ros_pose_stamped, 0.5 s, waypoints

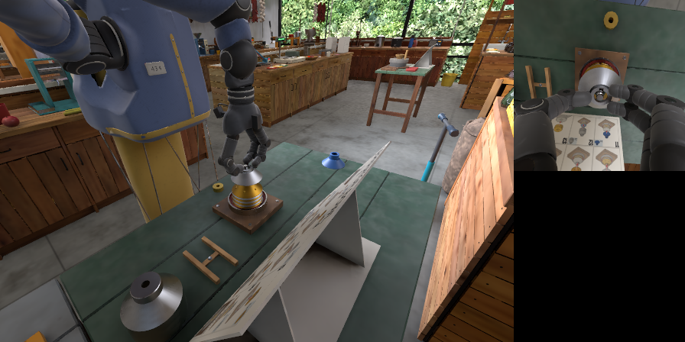R 628 -149 142, -1 0 -100, 1 100 0, 24, tips 0 -23 158, 15 23 159, -15 23 160. Base. Camera 977 -547 452, -53 67 -52, 80 60 -3
pose: {position: {x: 0.6277, y: -0.1486, z: 0.1417}, orientation: {x: -0.006, y: -1.000, z: 0.001, w: 0.004}}
gripper: {position: 0.0240}
thumb: {thumb_x: 0.0000, thumb_y: -0.0232, thumb_z: 0.1580}
index: {index_x: 0.0152, index_y: 0.0231, index_z: 0.1593}
middle: {middle_x: -0.0152, middle_y: 0.0234, middle_z: 0.1595}
base: {forward: 0.0000, left: 0.0000, turn_left: 0.000}

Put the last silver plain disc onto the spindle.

pose: {position: {x: 0.6260, y: -0.1484, z: 0.1327}, orientation: {x: -0.022, y: -1.000, z: 0.001, w: 0.005}}
gripper: {position: 0.0095}
thumb: {thumb_x: 0.0000, thumb_y: -0.0183, thumb_z: 0.1555}
index: {index_x: 0.0152, index_y: 0.0191, index_z: 0.1578}
middle: {middle_x: -0.0152, middle_y: 0.0192, middle_z: 0.1579}
base: {forward: -0.0002, left: 0.0002, turn_left: -0.001}
